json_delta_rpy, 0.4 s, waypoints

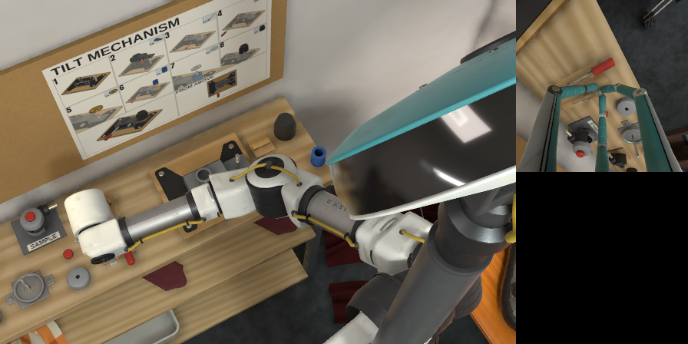R 607 157 52, 13 -3 -99, -30 95 -6, 10, tips 0 -15 199, 3 2 198, -13 8 199. Base. Camera -82 255 1610, 36 -28 -89, -62 -79 0

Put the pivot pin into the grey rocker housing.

{"arm": {"position": {"x": -44.5, "y": -95.4, "z": 16.0}, "rotation": {"roll": -0.2, "pitch": -0.9, "yaw": 0.6}, "grip": 0.00, "thumb": {"thumb_x": 0.0, "thumb_y": 9.5, "thumb_z": -3.0}, "index": {"index_x": -7.6, "index_y": -4.5, "index_z": -3.6}, "middle": {"middle_x": 10.8, "middle_y": -9.2, "middle_z": -4.4}}, "base": {"forward": 0.0, "left": -0.2, "turn_left": 0.0}}
